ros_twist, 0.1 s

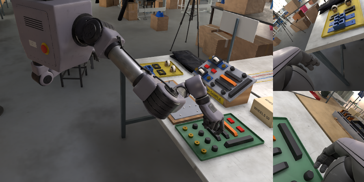R 319 -622 101, 0 1 -100, -6 -100 -1, 35, tips 15 22 125, 23 72 125, 5 72 125, -11 40 67, -27 37 60. L 440 300 131, 0 0 -100, -100 0 0, 96, tips 15 12 123, 26 -105 124, 5 -106 125, -16 -106 122, -40 -102 103. Base. Camera -547 -845 773, 69 52 -50, 61 -79 2

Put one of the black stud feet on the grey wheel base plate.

right_twist: {linear: {x: -0.043, y: -0.099, z: -0.077}, angular: {x: 0.00, y: -0.01, z: -0.71}}
right_gripper: {position: 0.035}
right_thumb: {thumb_x: 0.000, thumb_y: 0.000, thumb_z: 0.000}
right_index: {index_x: 0.000, index_y: 0.000, index_z: 0.000}
right_middle: {middle_x: 0.000, middle_y: 0.000, middle_z: 0.000}
right_ring: {ring_x: 0.000, ring_y: 0.000, ring_z: 0.000}
right_little: {little_x: 0.000, little_y: 0.000, little_z: 0.000}
left_twist: {linear: {x: 0.000, y: 0.000, z: 0.000}, angular: {x: 0.00, y: 0.00, z: 0.00}}
left_gripper: {position: 0.096}
left_thumb: {thumb_x: 0.000, thumb_y: 0.000, thumb_z: 0.000}
left_index: {index_x: 0.000, index_y: 0.000, index_z: 0.000}
left_middle: {middle_x: 0.000, middle_y: 0.000, middle_z: 0.000}
left_ring: {ring_x: 0.000, ring_y: 0.000, ring_z: 0.000}
left_little: {little_x: 0.000, little_y: 0.000, little_z: 0.000}
cmd_vel: {linear: {x: 0.000, y: 0.000}, angular: {z: 0.00}}
